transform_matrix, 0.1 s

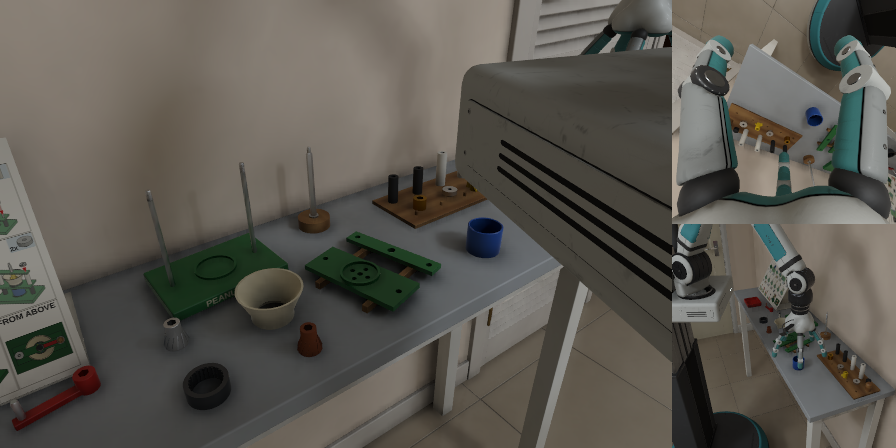R 460 -205 1092, 0 0 -100, 0 100 0, 158, tips 0 -90 147, 85 -28 147, 53 73 147, -53 73 147, -85 -28 147. Base. Camera -134 358 1288, 86 -16 -49, -21 -98 -4
matrix: -1.000 0.000 -0.001 0.460 0.000 1.000 0.000 -0.205 0.001 0.000 -1.000 1.092; gripper: 0.158; thumb: 0.000 -0.090 0.147; index: 0.085 -0.028 0.147; middle: 0.053 0.073 0.147; ring: -0.053 0.073 0.147; little: -0.085 -0.028 0.147
base: 0.000 0.000 0.000

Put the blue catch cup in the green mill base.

stay
